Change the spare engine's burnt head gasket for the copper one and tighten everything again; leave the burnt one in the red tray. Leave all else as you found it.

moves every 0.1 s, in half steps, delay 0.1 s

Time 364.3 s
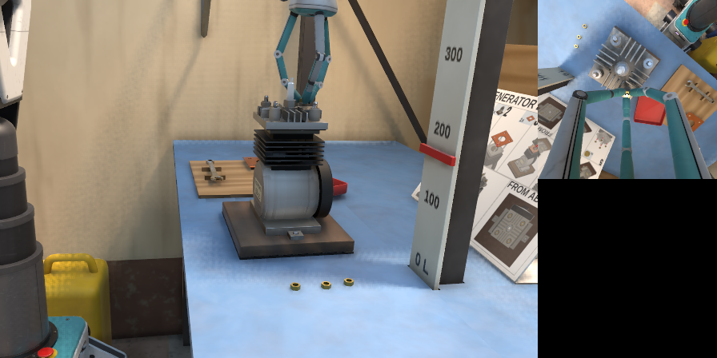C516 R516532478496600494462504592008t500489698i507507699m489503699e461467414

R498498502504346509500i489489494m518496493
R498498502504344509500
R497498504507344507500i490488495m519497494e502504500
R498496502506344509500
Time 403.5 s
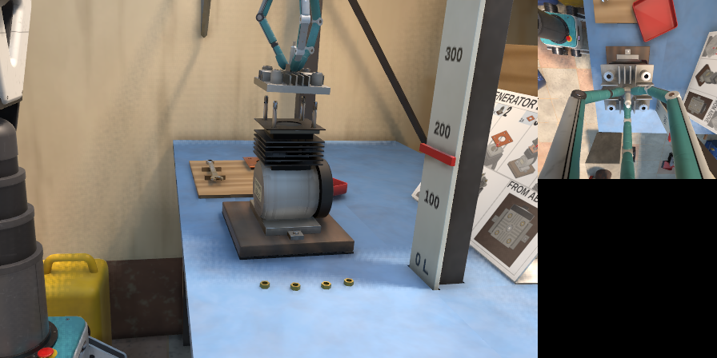C516 R509517467500600500596500471013t500488698i511507699m488507699e454464401

hold
R499492494
R501490482500502498500
R503488460500504498500
R507488438498506498500
R512488413498508500500
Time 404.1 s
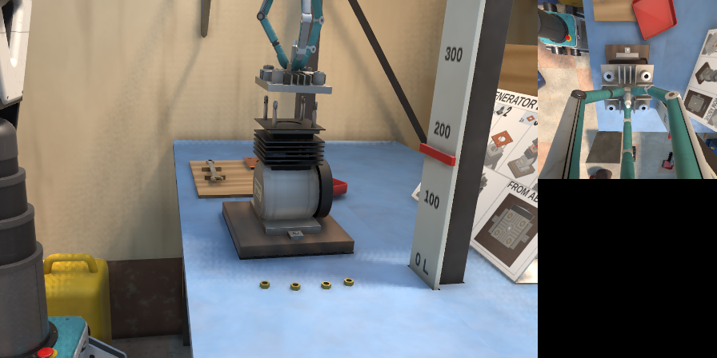C516 R510516465500600500595500470013t500488698i511507699m488507699e453464399

R516486391498510500500
R519486375500510500500
R519490365500512498500
R519504365498512498500e455510445
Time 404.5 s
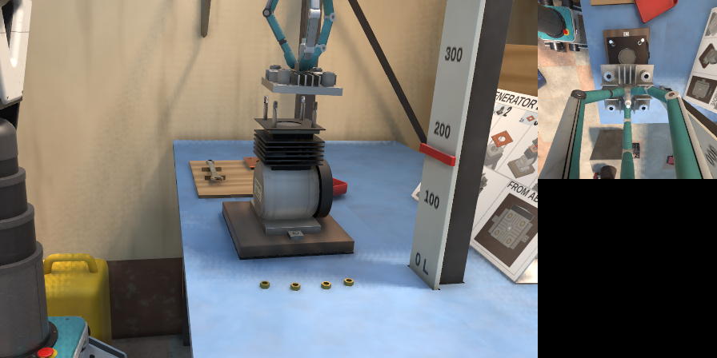C516 R513515448500600500594500465013t500488698i511507699m488507699e448465391

R520524369498512498500t500527489i462479479e458516450
R518550379498512500500e464528455
R516572391498512500500e467536459
R514592403498512500500e470540464
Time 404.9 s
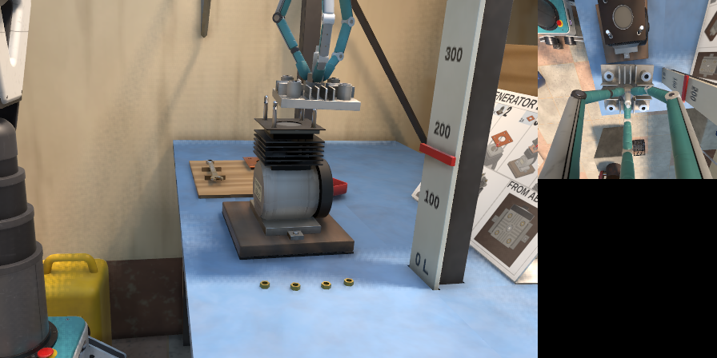C516 R516518427501600500591499459013t500488698i511507699m488507699e441468383

R512600413498512498500
R510608423498512498500
R510612425498512498500
R509614427498512498500
